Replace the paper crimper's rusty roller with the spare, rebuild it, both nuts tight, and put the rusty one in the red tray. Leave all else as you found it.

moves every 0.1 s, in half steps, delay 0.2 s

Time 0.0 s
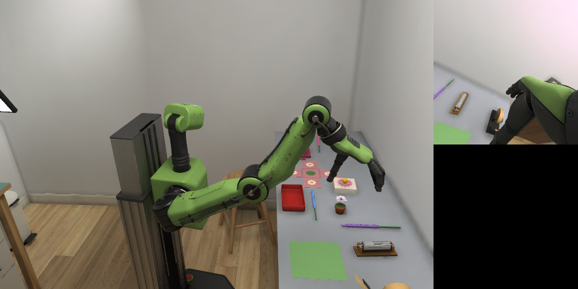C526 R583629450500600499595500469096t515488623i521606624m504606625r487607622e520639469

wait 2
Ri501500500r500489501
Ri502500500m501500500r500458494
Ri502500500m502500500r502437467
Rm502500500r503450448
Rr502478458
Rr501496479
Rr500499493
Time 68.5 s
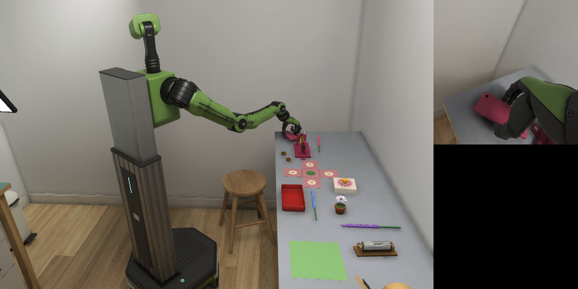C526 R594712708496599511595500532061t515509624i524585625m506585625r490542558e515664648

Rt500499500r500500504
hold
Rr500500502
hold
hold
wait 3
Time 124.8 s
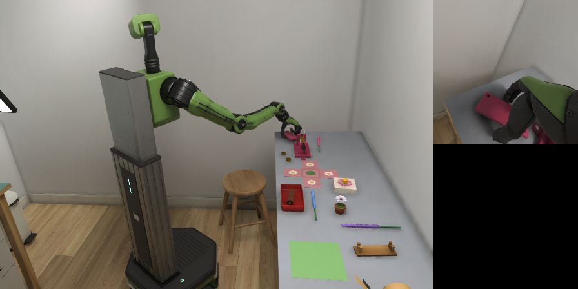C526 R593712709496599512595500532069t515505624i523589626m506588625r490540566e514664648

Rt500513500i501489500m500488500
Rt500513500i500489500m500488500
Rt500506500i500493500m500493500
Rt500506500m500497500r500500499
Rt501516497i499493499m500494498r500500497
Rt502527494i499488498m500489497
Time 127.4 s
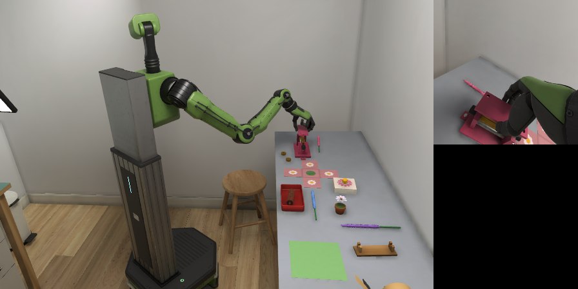C526 R601688666504599511599498485042t515518624i524576625m506576625r490543556e520668622

R500500500
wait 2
R496504501
R494508502499498498500
R496510501
R498508501
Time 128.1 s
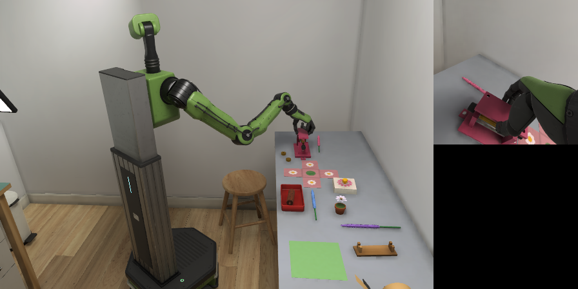C526 R601690665504599511599498484042t515518624i524576625m506576625r490543556e519670621

Rt501524494i499489498
hold
hold
hold
R500506500t501522495
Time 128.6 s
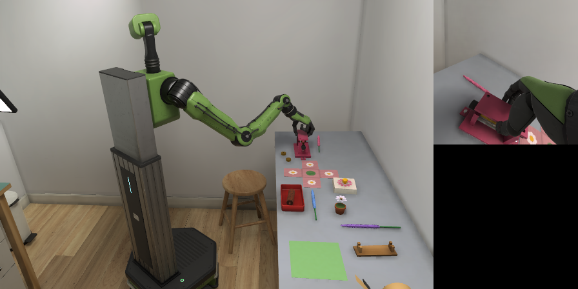C526 R601691665505599511599497485042t515519624i524576625m506576625r490543556e519670621

R500514500502500499500
R498520501
R498518501
R500512500
hold
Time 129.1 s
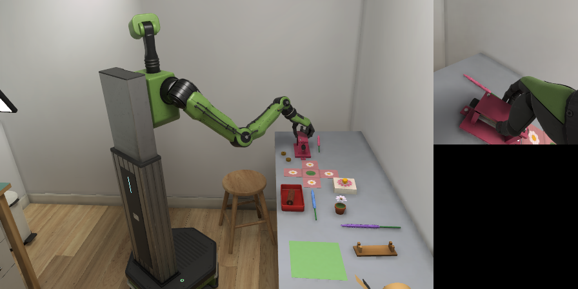C526 R601695665505599511599497485042t515519624i524576625m506576625r490543556e518671620

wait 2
Rt501517497i499492499m499491498
Rt500506499i500497499m500497499
Rt500499500i500501500m500501500
Rt500498500i500502500m500502500
Rt500497500i500503500m500503500
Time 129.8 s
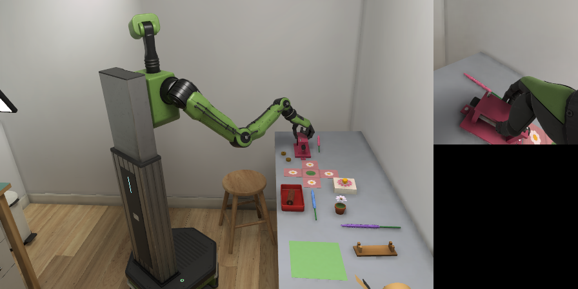C526 R601695666505599511599497485045t515517624i524577625m506577625r490543556e518671620

Rt500496500i500504500m500504500
Rt500490500i500509500m500508500r500498504
Rt500492500i500506500r500499505
Ri500504500r500499505
Rr500499506
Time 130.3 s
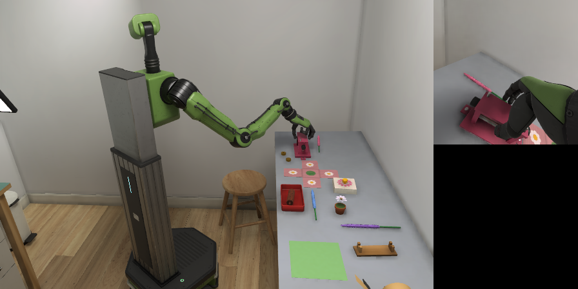C526 R601695665505599511599497485062t515508624i524586625m506585625r490541559e518671620

Rr500499505
Rr500499504
hold
hold
R498496501
R498478501500502500500
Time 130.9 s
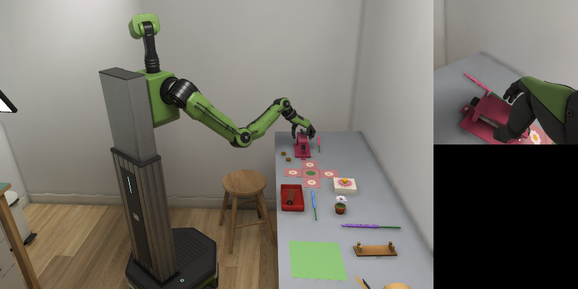C526 R601695665505599511599497485065t515507624i524586625m506587625r490540566e518671620

R496458499
R482452495498502501500
R464462490495500504500
R442478486491498505500
R430494483491494505500
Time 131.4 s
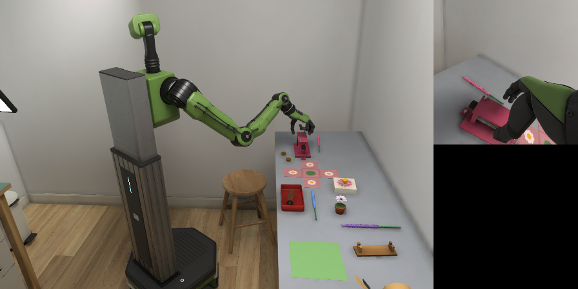C526 R597687664504599510599497484065t515507624i524587625m506587625r490540566e519670619

R430514483491492505500
R440532486491492505500
R449554490493490504500
R458570491494488502500
R464570492496488501500
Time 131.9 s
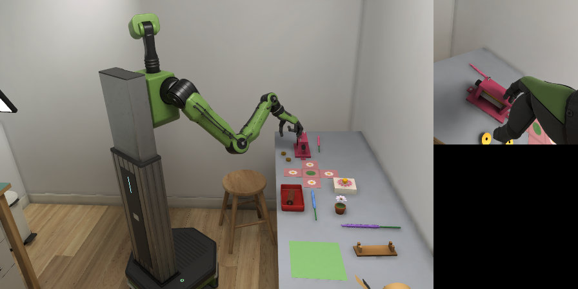C526 R581692660501600502600499490065t515507624i524587625m506587625r490540566e511678612

R474554495496490501500
R485532498
hold
R498502501500500500500
hold
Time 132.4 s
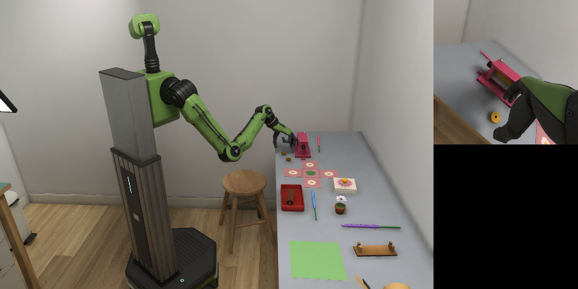C526 R575704658500600500600500498065t515507624i524587625m506587625r490540566e504683607

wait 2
R501518502500498500500t500509500i500491500m500492500
R501538502500494500500t500513500i500488500m500488500
R501552502500492500500t500507500i500493500m500492500
R501548502500492500500t500507500i499497500m500497499r500500499
R501530502t500501500i500497500m500497500r500500501
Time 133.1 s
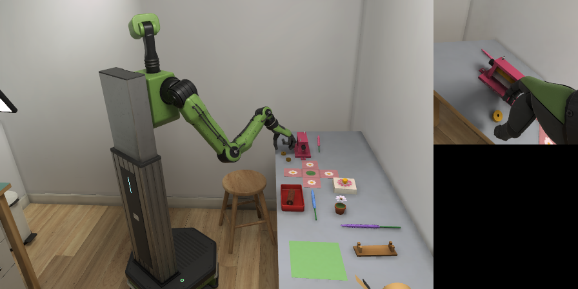C526 R575708659500600500600500500047t515516624i524577625m506578626r490540566e502684606

Rt500503500
Rt501508499i500495499m500495499r500500499
Rt500501500i500499500m500499500r500500499
Rt500502500i500497500m500496500
Rt500508501i500491501m500490501r500500501
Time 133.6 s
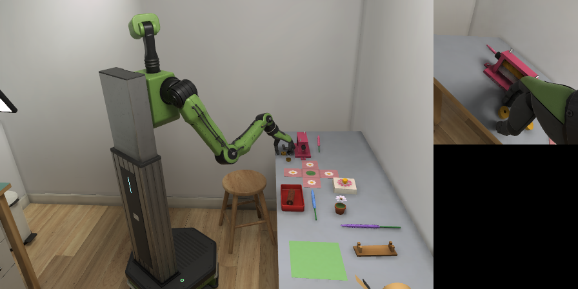C526 R576714659500600500600500503035t515523624i524572625m506573625r490540566e501685606

Rt500506499i500498499m500498499r500501500
Rt500501500i500498500m500498500r500500501
Rt500501500i500498500m500499500
Rt501512497i499492499m500492498r500500499
Rt500502500i500497500m500497500r500500499
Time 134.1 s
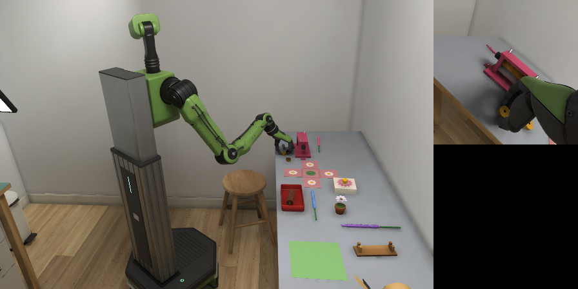C526 R576714659500600500600500503026t515527624i524568625m506568625r490540566e501685606

Rt500504499i500498499m500498499
Rt501514496i499493498m500493498r500500498
Rt502525491i498488496m500488495r500500497
R498496501t502526490i498487496
R500474500500504500500i498486496m499487495r500500497
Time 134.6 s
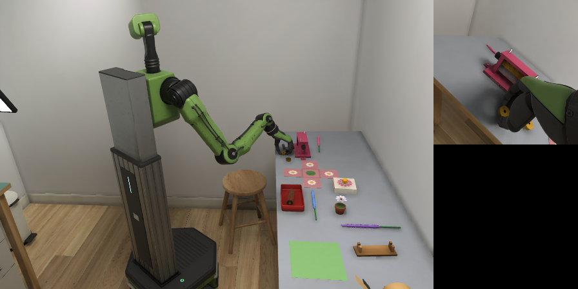C526 R576714659500600500600500503019t516530624i524564625m506564625r490540564e501685606

R502452501500506500500r500500497
R510436507500506500500
R518432513500504500500r500501497
R533422522t502523492i498488496m500489495
R545416526t502521493m500490496r500501497
